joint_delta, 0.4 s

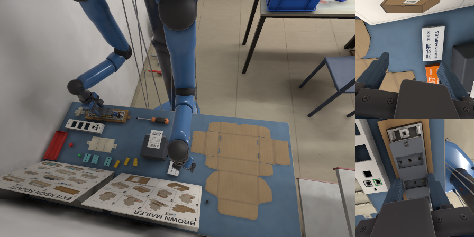R joints 5 -14 118 0 -103 65, 344 -237 63, 0 0 -100, -94 -35 0, 48. L joints 25 -1 113 0 -112 -25, 388 360 107, 0 0 -100, 0 -100 0, 94. Torso joints 744. Base. Camera 504 496 921, -34 -30 -89, -50 86 -10

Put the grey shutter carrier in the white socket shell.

R500498477500525500495 B500500500
